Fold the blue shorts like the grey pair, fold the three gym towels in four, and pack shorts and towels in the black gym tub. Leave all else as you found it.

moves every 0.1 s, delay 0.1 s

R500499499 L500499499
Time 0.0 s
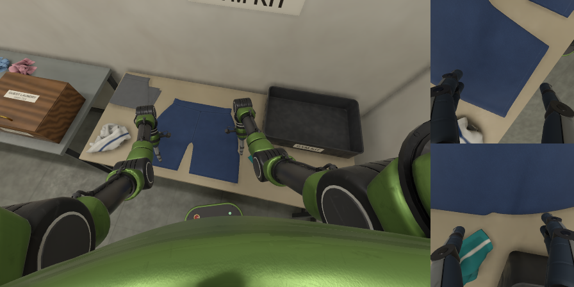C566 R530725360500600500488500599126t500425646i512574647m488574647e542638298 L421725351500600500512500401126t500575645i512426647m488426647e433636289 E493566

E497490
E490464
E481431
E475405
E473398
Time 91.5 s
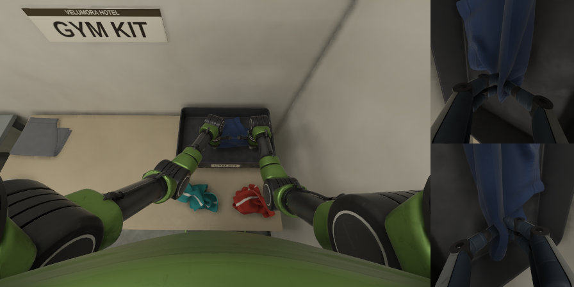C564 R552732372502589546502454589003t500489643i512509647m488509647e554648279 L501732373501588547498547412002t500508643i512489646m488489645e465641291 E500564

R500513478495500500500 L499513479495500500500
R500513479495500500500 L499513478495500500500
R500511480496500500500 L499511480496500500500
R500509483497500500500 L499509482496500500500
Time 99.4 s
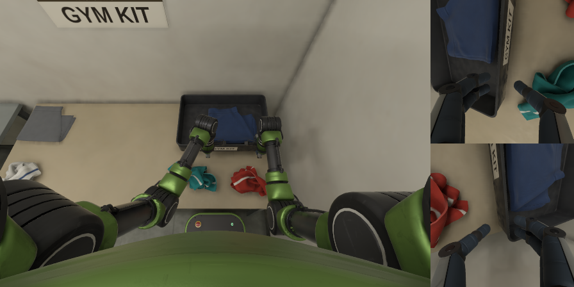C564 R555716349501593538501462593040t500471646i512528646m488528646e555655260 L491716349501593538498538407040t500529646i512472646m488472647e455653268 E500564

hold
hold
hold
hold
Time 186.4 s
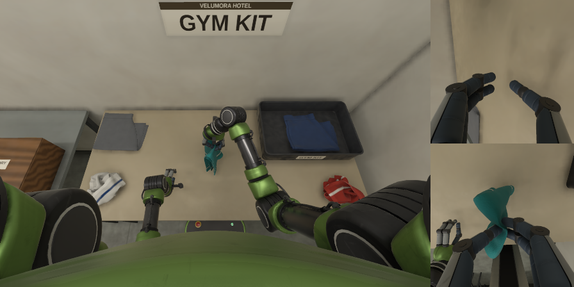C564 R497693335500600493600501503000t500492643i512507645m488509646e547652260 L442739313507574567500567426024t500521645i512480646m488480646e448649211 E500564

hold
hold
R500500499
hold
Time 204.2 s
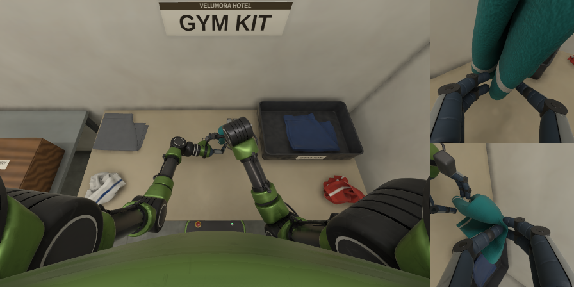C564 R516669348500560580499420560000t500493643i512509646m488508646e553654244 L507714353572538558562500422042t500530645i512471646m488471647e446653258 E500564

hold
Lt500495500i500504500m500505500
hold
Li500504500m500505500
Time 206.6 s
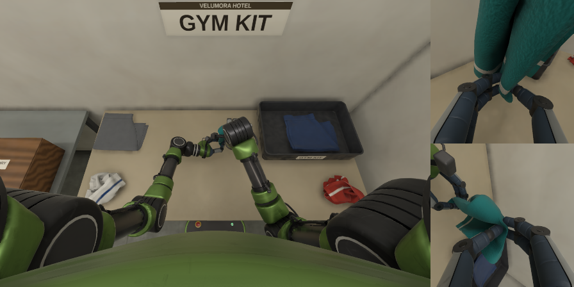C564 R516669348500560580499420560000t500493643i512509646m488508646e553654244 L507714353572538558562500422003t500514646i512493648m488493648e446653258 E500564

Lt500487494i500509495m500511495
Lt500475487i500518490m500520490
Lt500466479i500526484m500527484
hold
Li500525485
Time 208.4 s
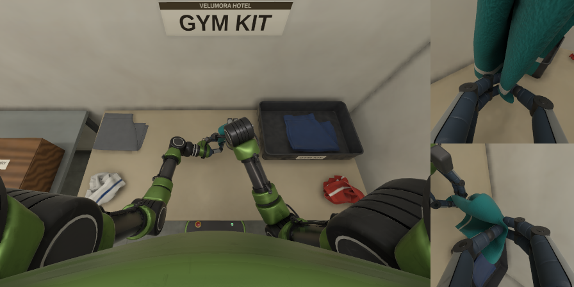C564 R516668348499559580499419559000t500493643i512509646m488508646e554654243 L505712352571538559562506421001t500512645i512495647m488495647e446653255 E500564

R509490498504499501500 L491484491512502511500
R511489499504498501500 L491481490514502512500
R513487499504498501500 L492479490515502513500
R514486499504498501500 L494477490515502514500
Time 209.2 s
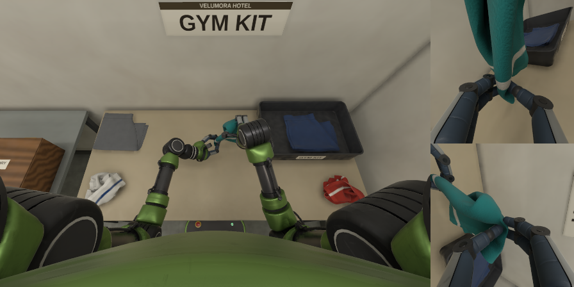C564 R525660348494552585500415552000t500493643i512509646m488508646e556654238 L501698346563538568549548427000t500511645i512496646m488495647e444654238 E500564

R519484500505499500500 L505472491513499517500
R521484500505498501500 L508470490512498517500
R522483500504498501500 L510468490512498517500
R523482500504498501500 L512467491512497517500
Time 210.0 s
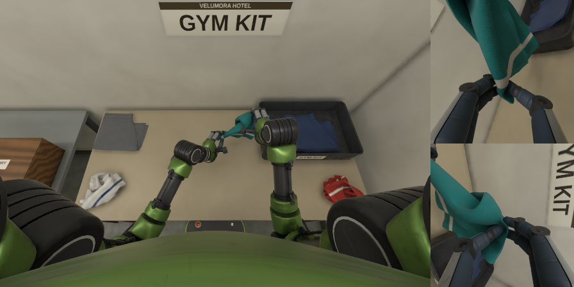C564 R539649349490544589500410544000t500493643i512509646m488508646e555654235 L506677342544538581525582448000t500510644i512496646m488495646e438653230 E500564

R518477501506498501500 L509460494509498519500
R516478501506498501500 L508459495508497518500
R514478501506498500500 L507460496507497518500
R512480501505499500500 L506463496506497516500
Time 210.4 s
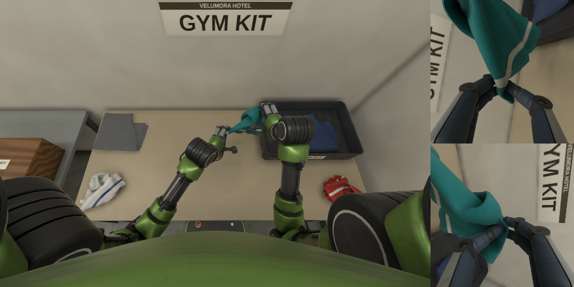C564 R545641350487538592500408538000t500493643i512509646m488508646e555654236 L509664340533538586507591458000t500510644i512496646m488495646e438654234 E500564

R510482501504499500500 L504468496505498513500
R507485500503499500500 L503475497504499510500
R505489500 L502481497503499508500
R503493499502499500500 L501489498
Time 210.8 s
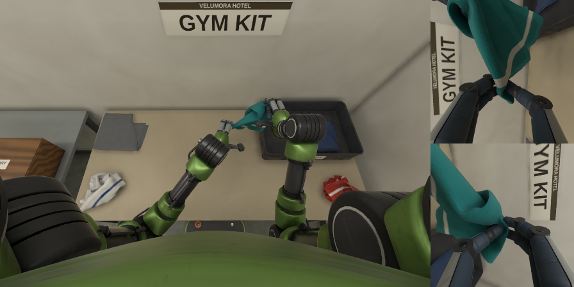C564 R548635351486534593500406535000t500494643i512509646m488508646e554654238 L511653340526537589494593463000t500509644i512496646m488495646e443654240 E500564

R501496499 L500494498
hold
hold
hold
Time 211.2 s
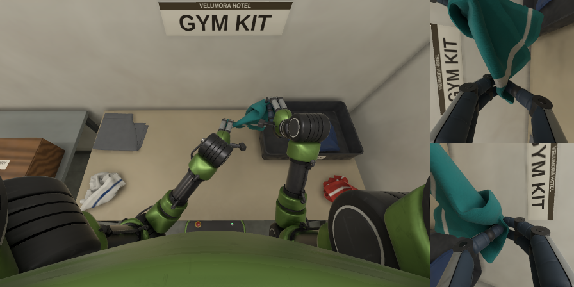C564 R549634351485533593500406534000t500494643i512509646m488508646e554654239 L511651339524537590491593464000t500509644i512496646m488495646e445654242 E500564

hold
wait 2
R500499499500500500500t500522486i500480489m500481490
Rt500505496i500495496m500496497
R501499500t500483502i500515500m500516501
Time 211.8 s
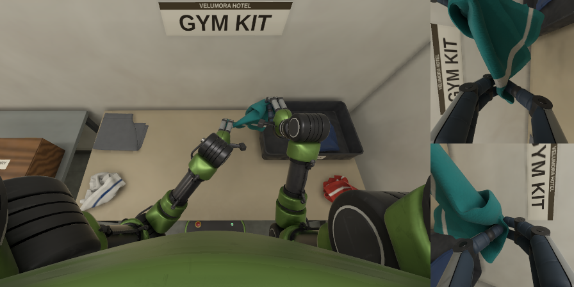C564 R549634351485533593500406534000t500493643i512509646m488508646e554654239 L511651339524537590491593464000t500509644i512496646m488495646e445654242 E500564

R502499500499501499500t500473503i500523501m500524501
R503499499t500471503i500524501m500525501
R503499499t500482501i500515500m500515500
R503499498500500500500t500494500i500505500m500506500
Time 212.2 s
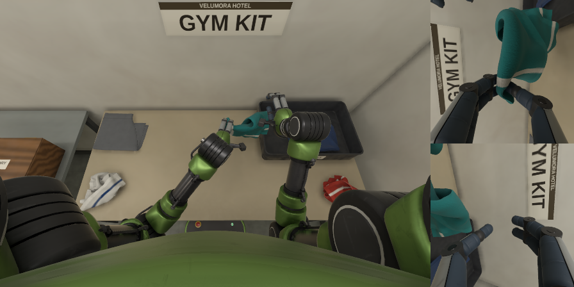C564 R549634351486534593500406534040t500471645i512528647m488528647e554654240 L511651339524537590491593464000t500509644i512496646m488495646e445654242 E500564

R503499498t500501500
R503499498m500499500
R503500498
R503500498
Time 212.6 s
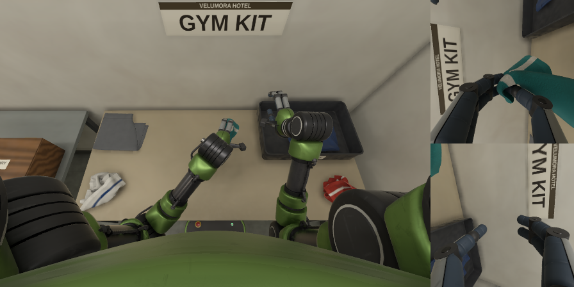C564 R551634351486534593500406535051t500465645i512533647m488534647e554654240 L511651339524537590491593464000t500509644i512496646m488495646e445654242 E500564

R503500498
R503500497
R503500497
R503500497
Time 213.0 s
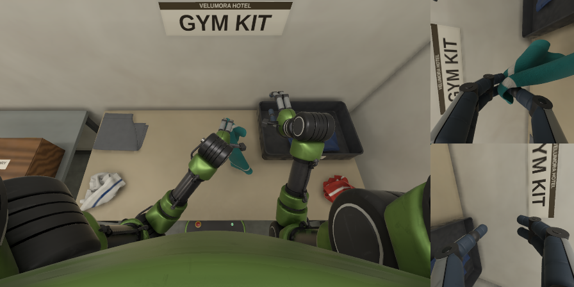C564 R552634351486534593500406535050t500466645i512533647m488533647e554654240 L511651339524537590491593464000t500509644i512496646m488495646e445654242 E500564

R503499497
R503500496
R503500496
R503500495
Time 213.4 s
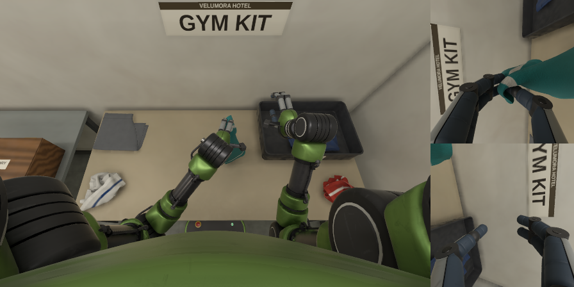C564 R553634350486534593500406535050t500466645i512533647m488533647e554654239 L511651339524537590491593464000t500509644i512496646m488495646e445654242 E500564

R503500495
R503501495
R503501495
R503501495
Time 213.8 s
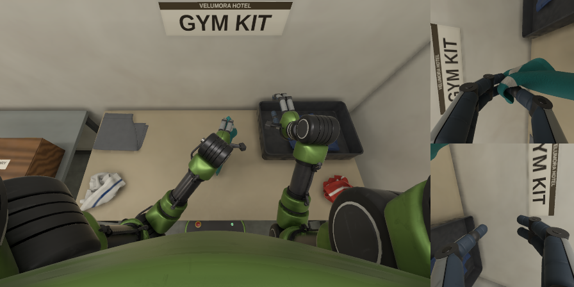C564 R554635349486534593500406535050t500466645i512533647m488533647e554654237 L511651339524537590491593464000t500509644i512496646m488495646e445654242 E500564

hold
R502500496
R501500497
hold
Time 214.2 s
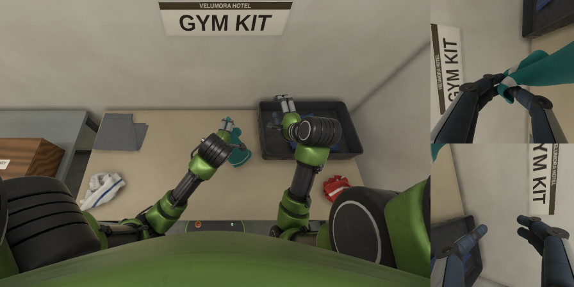C564 R555635348486534593500406535050t500466645i512533647m488533647e553654236 L511651339524537590491593464000t500509644i512496646m488495646e445654242 E500564

hold
hold
hold
hold
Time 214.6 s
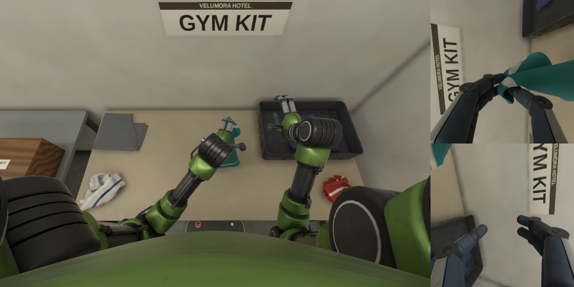C564 R556635348486534593500406535050t500466645i512533647m488533647e553654236 L511651339524537590491593464000t500509644i512496646m488495646e445654242 E500564

R498499498
hold
hold
hold
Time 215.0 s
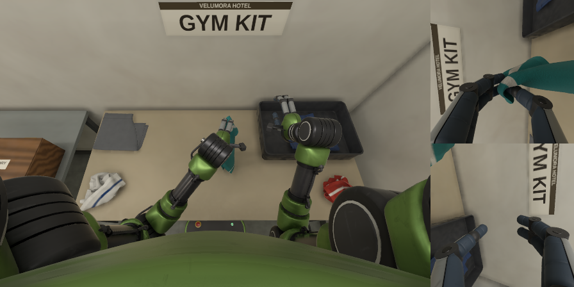C564 R555635347486534593500406535050t500466645i512533647m488533647e553654236 L511651339524537590491593464000t500509644i512496646m488495646e445654242 E500564

hold
hold
hold
hold
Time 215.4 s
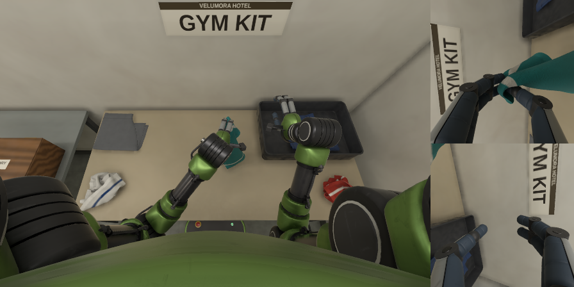C564 R555635347486534593500406535050t500466645i512533647m488533647e553654236 L511651339524537590491593464000t500509644i512496646m488495646e445654242 E500564

hold
hold
hold
hold
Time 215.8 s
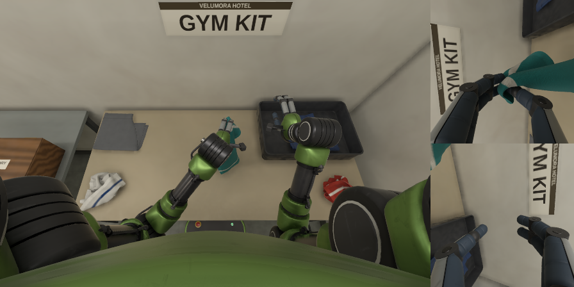C564 R555635347486534593500406535050t500466645i512533647m488533647e553654236 L511651339524537590491593464000t500509644i512496646m488495646e445654242 E500564

hold
hold
hold
hold
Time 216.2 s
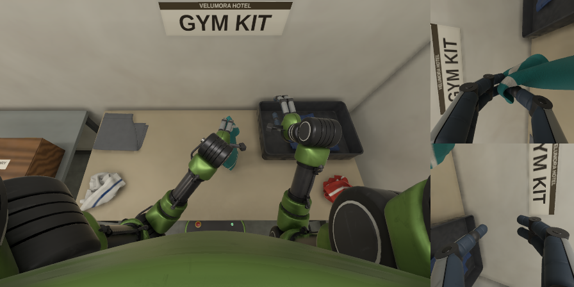C564 R555635347486534593500406535050t500466645i512533647m488533647e553654236 L511651339524537590491593464000t500509644i512496646m488495646e445654242 E500564

hold
hold
hold
hold
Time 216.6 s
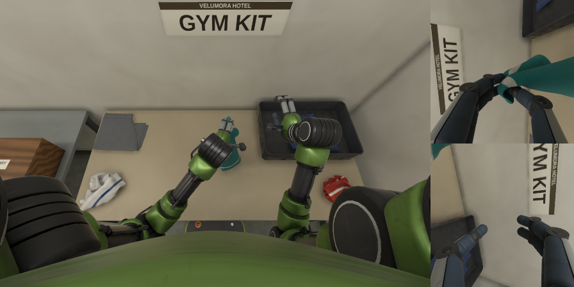C564 R555635347486534593500406535050t500466645i512533647m488533647e553654236 L511651339524537590491593464000t500509644i512496646m488495646e445654242 E500564

hold
hold
hold
hold
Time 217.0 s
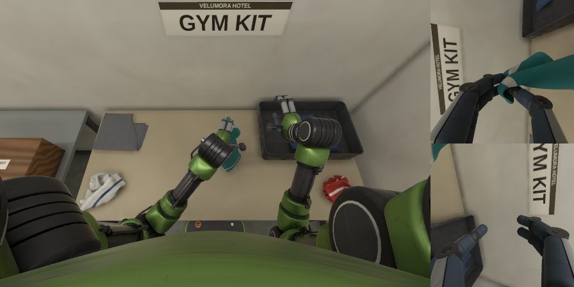C564 R555635347486534593500406535050t500466645i512533647m488533647e553654236 L511651339524537590491593464000t500509644i512496646m488495646e445654242 E500564

hold
hold
hold
hold
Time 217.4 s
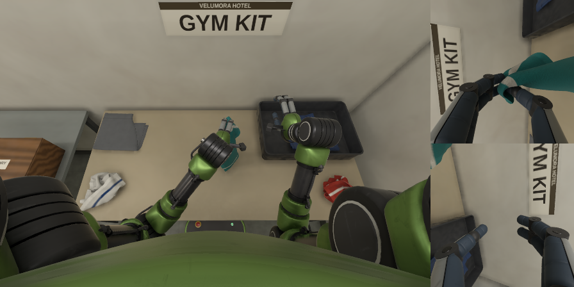C564 R555635347486534593500406535050t500466645i512533647m488533647e553654236 L511651339524537590491593464000t500509644i512496646m488495646e445654242 E500564

hold
hold
hold
hold
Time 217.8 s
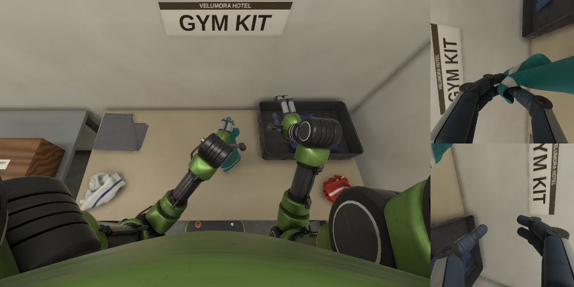C564 R555635347486534593500406535050t500466645i512533647m488533647e553654236 L511651339524537590491593464000t500509644i512496646m488495646e445654242 E500564

hold
hold
hold
hold
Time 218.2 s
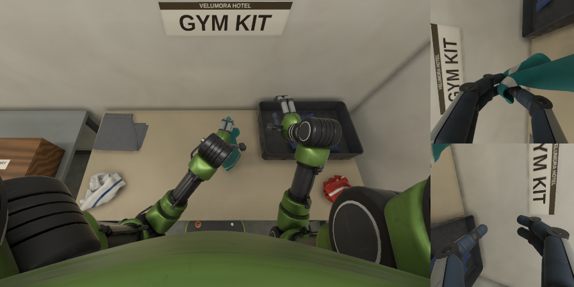C564 R555635347486534593500406535050t500466645i512533647m488533647e553654236 L511651339524537590491593464000t500509644i512496646m488495646e445654242 E500564

hold
hold
hold
hold
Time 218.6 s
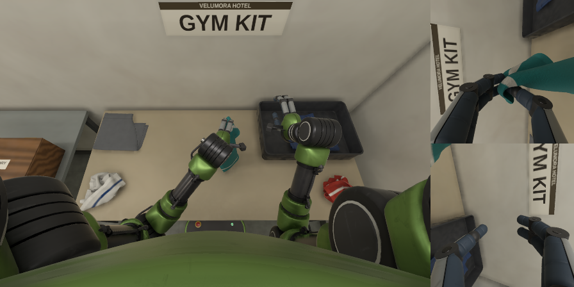C564 R555635347486534593500406535050t500466645i512533647m488533647e553654236 L511651339524537590491593464000t500509644i512496646m488495646e445654242 E500564

hold
hold
hold
hold
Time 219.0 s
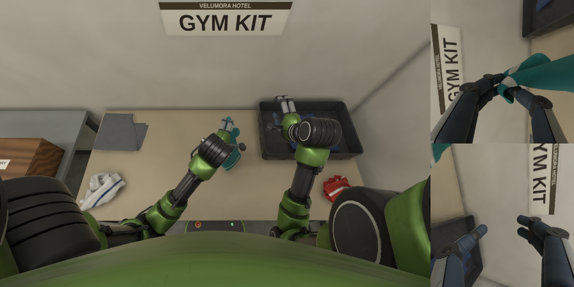C564 R555635347486534593500406535050t500466645i512533647m488533647e553654236 L511651339524537590491593464000t500509644i512496646m488495646e445654242 E500564

hold
hold
hold
hold
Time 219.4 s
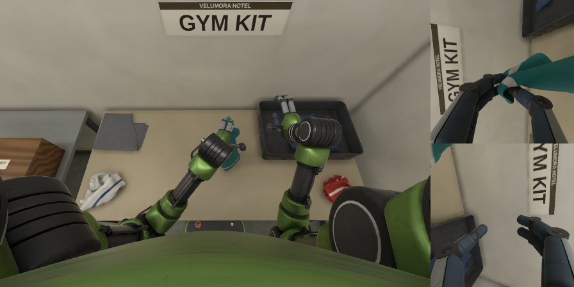C564 R555635347486534593500406535050t500466645i512533647m488533647e553654236 L511651339524537590491593464000t500509644i512496646m488495646e445654242 E500564

hold
hold
hold
hold
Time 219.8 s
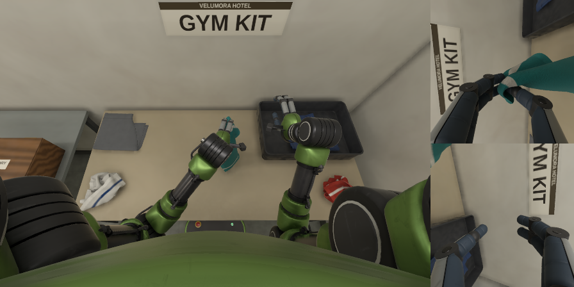C564 R555635347486534593500406535050t500466645i512533647m488533647e553654236 L511651339524537590491593464000t500509644i512496646m488495646e445654242 E500564

hold
hold
hold
hold
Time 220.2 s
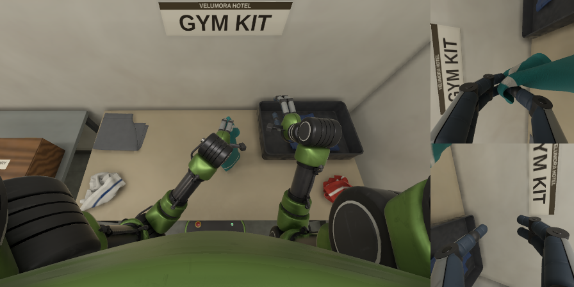C564 R555635347486534593500406535050t500466645i512533647m488533647e553654236 L511651339524537590491593464000t500509644i512496646m488495646e445654242 E500564

hold
hold
hold
hold
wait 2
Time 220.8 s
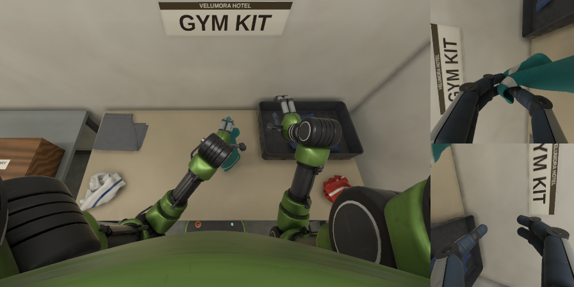C564 R555635347486534593500406535050t500466645i512533647m488533647e553654236 L511651339524537590491593464000t500509644i512496646m488495646e445654242 E500564

hold
hold
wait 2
R502502498 L500499499
R506504497499501499500 L500498500
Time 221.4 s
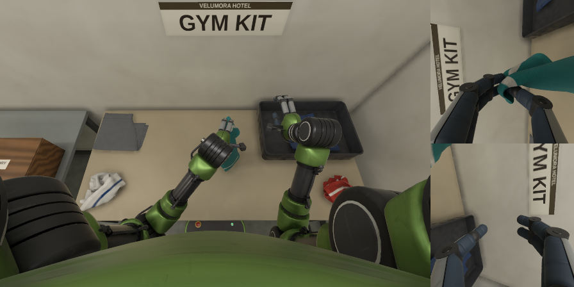C564 R555635347486534593500406535050t500466645i512533647m488533647e553654236 L511651339524537590491593464000t500509644i512496646m488495646e445654242 E500564

R510508496498501498500 L501497500500499500500
R513511495497502497500 L501497500
R517515493496502496500 L502496500500498501500
R520518492495503495500 L502496500500498501500
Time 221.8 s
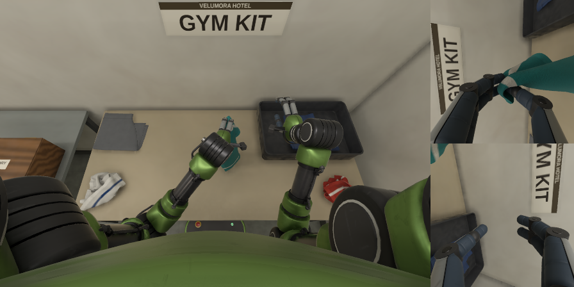C564 R558637347487536592499407536050t500466645i512533647m488533647e553654235 L511651340523537590491593464000t500509644i512496646m488495646e445654243 E500564

R522521490494502494500 L503495500499497501500
R524524488493502493500 L504495500499497500500
R524527487493502493500 L504495500499497500500
R524528487492502493500 L505495501499497501500
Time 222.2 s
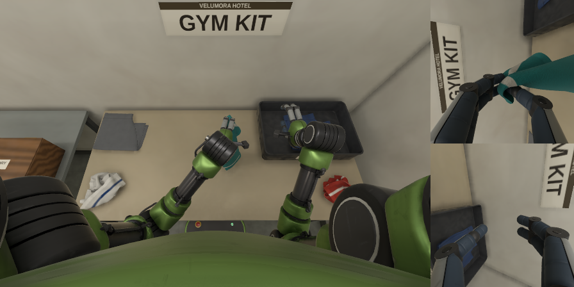C564 R566645344492543590493410542050t500466645i512533647m488533647e552654232 L512650340520538590491592463000t500509644i512496646m488495647e448654245 E500564

R522529487492501493500 L505495501499497501500
R520529487491500493500 L506496500499497500500
R518529487491499493500 L507496500499497500500
R516529487491498493500 L507496500499497500500
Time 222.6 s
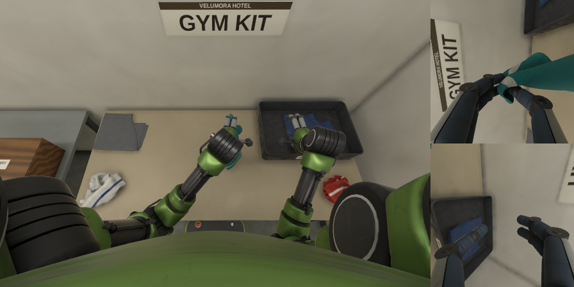C564 R573654340496550586488414550050t500466645i512533647m488533647e550653229 L514648341517539590492592461000t500509644i512496646m488495647e451654248 E500564

R513528487491497492500 L507495500499497500500
R511528488490496492500 L508495500500497500500
R509527489490495492500 L509496499499497500500
R508527490490494493500 L510496500499497500500
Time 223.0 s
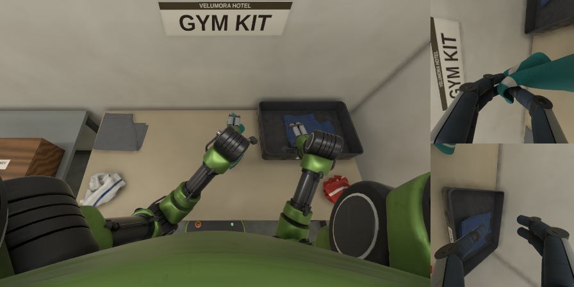C564 R579664336499560580479421558050t500466645i512533647m488533647e549653228 L516647341514540590493591460000t500509644i512496646m488495647e454653250 E500564

R507527490490493493500 L510496500499497499500
R507528490490492493500 L510496500499497499500
R506529489489492492500 L510497499499497500500
R506529489489491492500 L511498499499496500500
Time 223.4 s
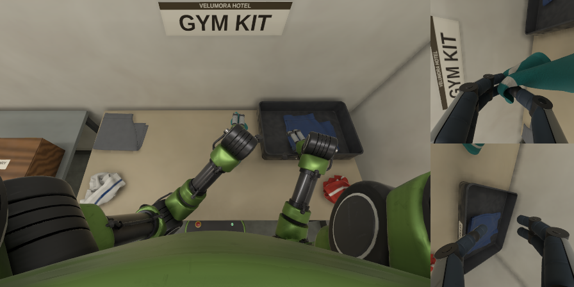C564 R582676333498570571466432565050t500466645i512533647m488533647e549653228 L520646342510541590496591459000t500509644i512496646m488495647e458653253 E500564

R505530488488491492500 L511499499499496500500
R504531488488490492500 L512499499498497500500
R504532487487489492500 L512499498498497500500
R503532487487488492500 L513499498498497500500
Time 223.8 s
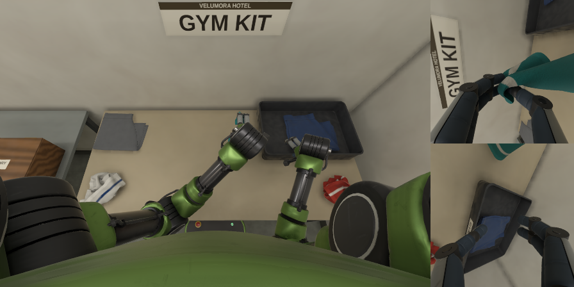C564 R584686329498579561453445569050t500466645i512533647m488533647e549653228 L524646342506543590497590457000t500509644i512496646m488495647e462651255 E500564

R503532486487487492500 L513500498498497500500
R501531486487487492500 L513500498498497500500
R501528487487487492500 L513501498499497500500
R500525488488488493500 L512500497499497500500
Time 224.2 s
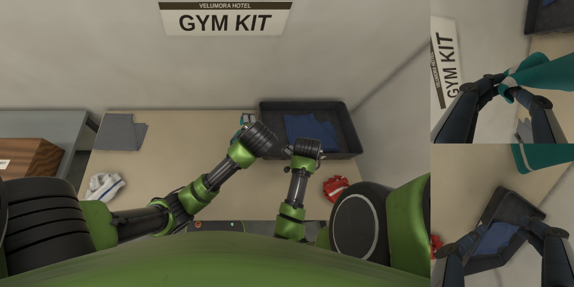C564 R585698324498588548438461568050t500466645i512533647m488533647e549653228 L529646342503545589499589455000t500509644i512496646m488495647e467650257 E500564

R500520490490489494500 L510500498499498500500
R499517492491491495500 L507500498499498500500
R498513493493492496500 L506500498499499500500
R498509495495494497500 L504500498499499500500
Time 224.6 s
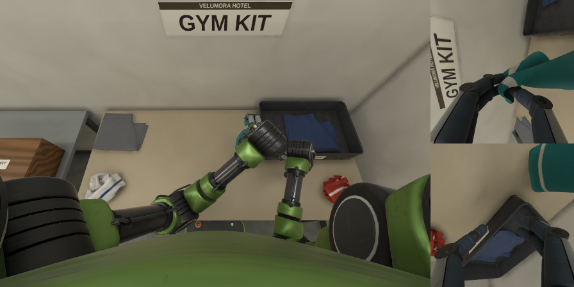C564 R586706320499593536427475563050t500466645i512533647m488533647e550653228 L533646341500546589500589454000t500509644i512496646m488495647e470649259 E500564

R499505496 L502499498
hold
hold
hold
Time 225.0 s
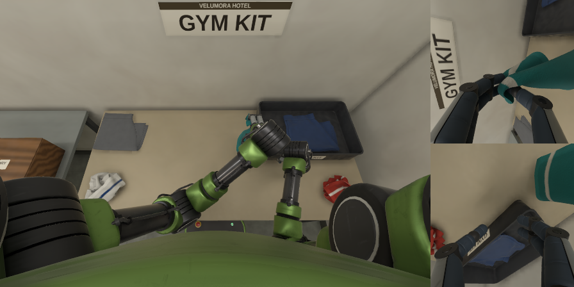C564 R586709319499595531423480560050t500466645i512533647m488533647e550653229 L534647341500547588500588453000t500509644i512496646m488495647e472648259 E500564

hold
hold
L498499499
hold
